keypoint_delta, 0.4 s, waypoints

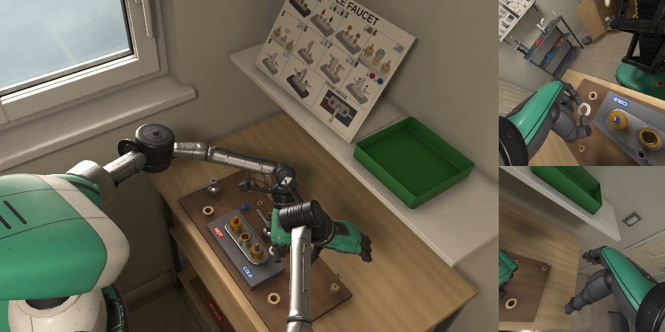R 200 909 597, 0 100 0, 95 0 31, 96, tips 15 -12 123, 21 106 124, 4 106 125, -13 107 122, -28 104 102. L 90 1109 736, -2 100 0, -4 0 100, 14, tips 17 -26 107, 18 -66 108, 6 -45 64, -10 -41 57, -22 -41 52. Base. Camera 1237, 1 73 69, 100 -2 0

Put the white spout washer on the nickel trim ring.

R500500500 L434506563498501485497501512t500497498i501505498m500500501r500500500l500500500 B500500500
